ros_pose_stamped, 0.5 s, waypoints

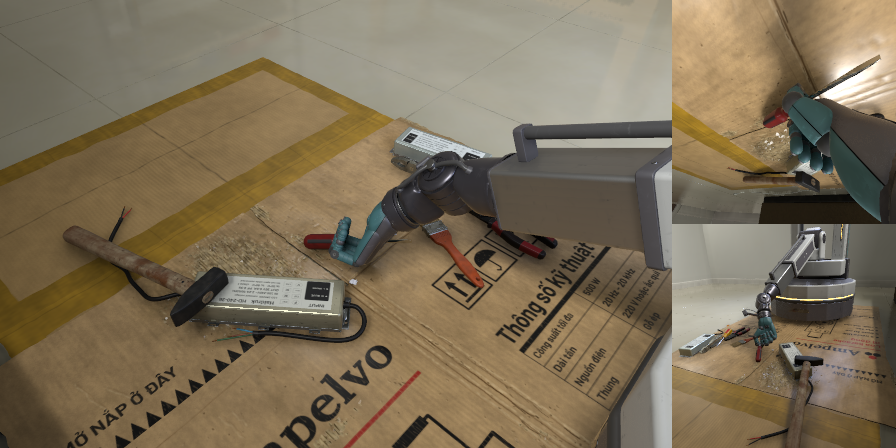R 766 10 76, 91 40 -12, -18 14 -97, 0, tips 37 91 57, 19 31 73, 5 29 74, -8 26 68, -21 28 64. Camera 325 434 655, 51 -53 -68, -72 -69 0
pose: {position: {x: 0.7662, y: 0.0100, z: 0.0758}, orientation: {x: -0.582, y: 0.469, z: -0.306, w: 0.590}}
gripper: {position: 0.0000}
thumb: {thumb_x: 0.0368, thumb_y: 0.0915, thumb_z: 0.0574}
index: {index_x: 0.0188, index_y: 0.0310, index_z: 0.0731}
middle: {middle_x: 0.0051, middle_y: 0.0291, middle_z: 0.0742}
ring: {ring_x: -0.0080, ring_y: 0.0260, ring_z: 0.0680}
little: {little_x: -0.0211, little_y: 0.0277, little_z: 0.0642}

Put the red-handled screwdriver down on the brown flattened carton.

pose: {position: {x: 0.7678, y: -0.0012, z: 0.0587}, orientation: {x: -0.576, y: 0.527, z: -0.346, w: 0.520}}
thumb: {thumb_x: 0.0364, thumb_y: 0.0911, thumb_z: 0.0577}
index: {index_x: 0.0188, index_y: 0.0319, index_z: 0.0740}
middle: {middle_x: 0.0051, middle_y: 0.0290, middle_z: 0.0741}
ring: {ring_x: -0.0082, ring_y: 0.0260, ring_z: 0.0676}
little: {little_x: -0.0208, little_y: 0.0276, little_z: 0.0643}
